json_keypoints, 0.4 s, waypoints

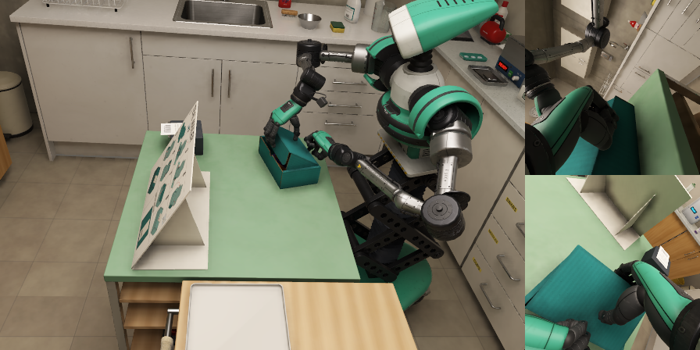R 467 -14 910, -12 -2 -99, 97 22 -12, 67, tips 15 6 124, 21 88 125, 4 88 125, -12 88 122, -27 90 109. L 374 -23 862, 48 -49 -73, -1 82 -57, 0, tips 21 -45 81, 17 -48 124, 6 -43 74, -10 -40 66, -22 -39 59. Base. Camera 814 1175 1683, -19 -78 -60, -98 17 9
{"right": {"points": [481.8, -12.2, 1028.7, 425.3, -23.9, 914.8, 509.5, -4.9, 904.3], "thumb": [15.0, 6.0, 124.5], "index": [20.8, 88.1, 125.1], "middle": [4.0, 87.8, 125.4], "ring": [-12.2, 88.0, 122.0], "little": [-27.1, 90.3, 108.7]}, "left": {"points": [316.1, 36.1, 949.5, 373.6, -14.6, 856.6, 373.8, -31.1, 867.9], "thumb": [21.4, -44.5, 80.7], "index": [17.2, -47.6, 124.4], "middle": [6.1, -43.4, 74.3], "ring": [-9.5, -40.4, 65.9], "little": [-22.4, -38.7, 59.4]}, "base": [0.0, 0.0, 0.000]}

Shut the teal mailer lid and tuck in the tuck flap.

{"right": {"points": [488.1, -10.8, 1017.8, 427.9, -23.4, 906.4, 509.4, -5.0, 892.5], "thumb": [15.0, 6.3, 124.4], "index": [21.8, 85.0, 125.9], "middle": [4.0, 86.8, 124.4], "ring": [-12.3, 87.8, 122.0], "little": [-27.2, 90.3, 109.3]}, "left": {"points": [316.6, 35.8, 949.9, 373.7, -14.6, 856.6, 374.0, -31.1, 867.9], "thumb": [21.4, -44.6, 80.7], "index": [16.9, -48.5, 125.1], "middle": [7.0, -43.6, 74.8], "little": [-22.4, -38.7, 59.3]}, "base": [0.0, -0.2, 0.000]}
